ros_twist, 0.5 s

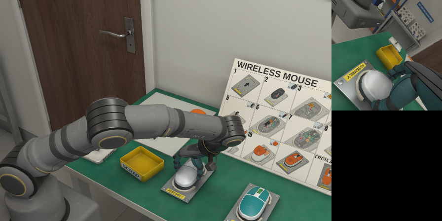R 393 -242 42, 2 2 -100, -1 100 2, 53, tips 12 8 104, 17 74 105, 3 74 105. Base. Camera -257 -627 756, 68 48 -55, 56 -83 -2

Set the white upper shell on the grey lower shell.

twist: {linear: {x: 0.000, y: 0.000, z: -0.001}, angular: {x: 0.00, y: 0.00, z: 0.00}}
gripper: {position: 0.039}
thumb: {thumb_x: 0.000, thumb_y: -0.012, thumb_z: 0.001}
index: {index_x: -0.001, index_y: 0.008, index_z: 0.000}
middle: {middle_x: 0.001, middle_y: 0.004, middle_z: 0.000}
cmd_vel: {linear: {x: 0.000, y: 0.000}, angular: {z: 0.000}}
